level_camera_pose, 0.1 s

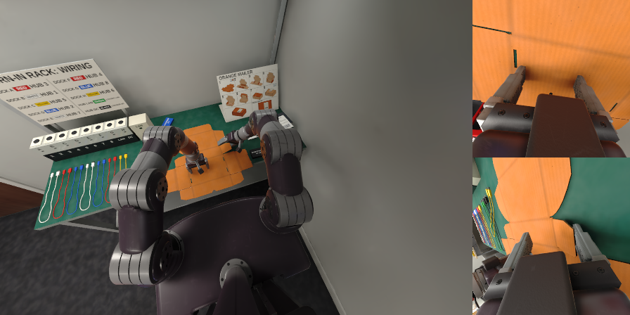R -72 811 568, -67 74 10, 74 63 26, 76. L -219 842 414, 0 100 1, 95 0 32, 90. Base. Camera 1657, 0 86 50, 100 0 0
R482703392433574510574563526076 L445711353500600501595500532090 B500500500

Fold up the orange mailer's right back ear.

R482703392433574510574563526075 L445713353500600501595500531090
